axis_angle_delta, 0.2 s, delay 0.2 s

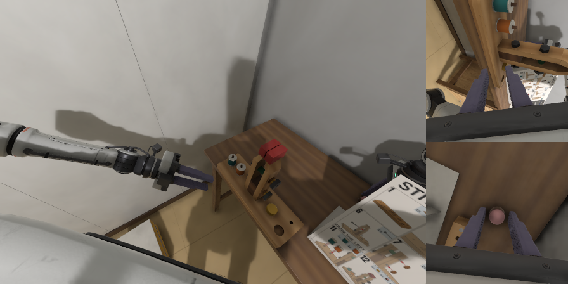R 499 -476 21, 0 0 -100, 90 -45 0, 44. L 371 103 102, 19 -88 -44, 35 -36 86, 33. Base. Head 15 47. Camera 147 21 562, 66 18 -73, 26 -97 0

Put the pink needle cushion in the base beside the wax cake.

right position: 0.0 0.0 0.0; rotation: -0.52 -0.72 0.46 0.1; gripper: 0.4
left position: 0.0 0.0 0.0
base: 0.0 0.0 0.0
head: -0.1 0.0
